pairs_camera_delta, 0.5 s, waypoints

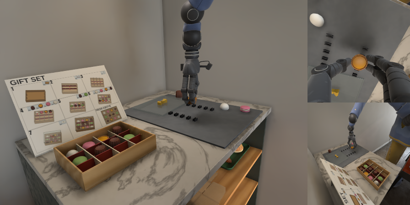R 174 -24 874, 6 95 32, -45 31 -84, 39, tips 0 -32 176, 15 30 178, -15 30 178. Base. Camera 1225, -6 -95 -30

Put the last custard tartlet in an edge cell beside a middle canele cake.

position x=-140 y=+53 z=-139 rotation rx=-0.1 ry=+8.4 rz=+3.0 grip=-15 thumb thumb_x=+0 thumb_y=+4 thumb_z=-1 index index_x=+0 index_y=-4 index_z=-1 middle middle_x=+0 middle_y=-3 middle_z=-1 | base forward=+0 left=+0 turn_left=+0.0
